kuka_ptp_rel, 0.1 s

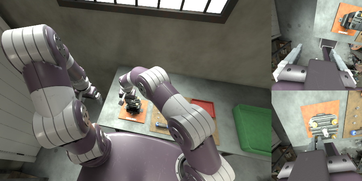R joints -45 49 26 67 0 37 42, 396 149 979, 0 0 -100, 5 -100 0, 9. L joints 31 5 32 120 0 23 -31, 298 332 1089, 0 0 -100, 0 -100 0, 94. Torso joints 862. Base. Camera 11 17 1725, 54 11 -84, 21 -98 0

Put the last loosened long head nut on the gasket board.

R: PTP_REL {A1 0.01, A2 0.16, A3 -0.10, A4 -0.21, A5 -0.04, A6 0.25, A7 -12.46}
R: GRIP(0.1)
L: PTP_REL {A1 0.05, A2 0.02, A3 0.00, A4 -0.02, A5 0.03, A6 0.00, A7 -0.07}
